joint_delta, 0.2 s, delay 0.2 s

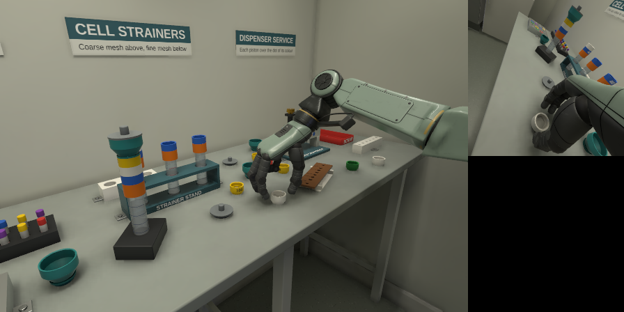R joints -20 -10 114 34 -88 -64, 350 231 35, 0 1 -100, 3 100 1, 50, tips 19 22 149, 31 91 150, 8 91 150, -13 48 79. Torso joints 712. Base. Camera -181 452 320, 92 -20 -33, -22 -98 -3

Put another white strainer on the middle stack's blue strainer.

R500498483500516489478t500508500i500487500m500488500r500501499 B500500500
